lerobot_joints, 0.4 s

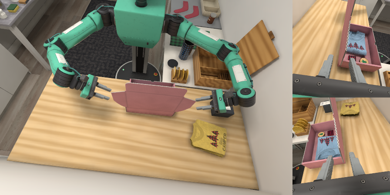R joints 83 37 -64 81 -58 74 -49, 680 -82 248, -3 82 -58, 100 4 -1, 38. L joints 95 59 -81 66 141 -90 -75, 668 400 246, 2 -82 -57, -100 -3 1, 38. Torso joints 514. Base. Camera 1003 113 888, -46 1 -89, -11 99 7
{"right_j1.pos": 83.3, "right_j2.pos": 36.6, "right_j3.pos": -63.9, "right_j4.pos": 80.8, "right_j5.pos": -57.8, "right_j6.pos": 73.6, "right_j7.pos": -49.2, "right_grip.pos": 35, "left_j1.pos": 94.6, "left_j2.pos": 59.5, "left_j3.pos": -81.1, "left_j4.pos": 66.3, "left_j5.pos": 140.9, "left_j6.pos": -90.3, "left_j7.pos": -74.6, "left_grip.pos": 35, "t1.pos": 514.2, "forward.pos": 0.0, "left.pos": 0.0, "turn_left.pos": 0.0}

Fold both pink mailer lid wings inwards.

{"right_j1.pos": 82.0, "right_j2.pos": 34.3, "right_j3.pos": -64.8, "right_j4.pos": 81.5, "right_j5.pos": -59.7, "right_j6.pos": 70.6, "right_j7.pos": -48.2, "right_grip.pos": 29, "left_j1.pos": 92.3, "left_j2.pos": 59.3, "left_j3.pos": -80.5, "left_j4.pos": 70.8, "left_j5.pos": 140.3, "left_j6.pos": -85.9, "left_j7.pos": -73.2, "left_grip.pos": 29, "t1.pos": 514.3, "forward.pos": -0.1, "left.pos": 0.1, "turn_left.pos": 0.0}
